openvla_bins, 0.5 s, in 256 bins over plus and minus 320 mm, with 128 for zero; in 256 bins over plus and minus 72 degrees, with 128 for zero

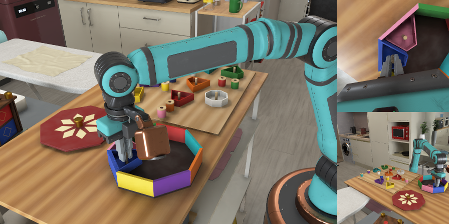R -109 109 833, 3 85 52, 74 -37 57, 9. Base. Camera 579, -2 -86 -52

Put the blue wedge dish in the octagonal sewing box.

128 133 131 128 128 128 0 128 128 128
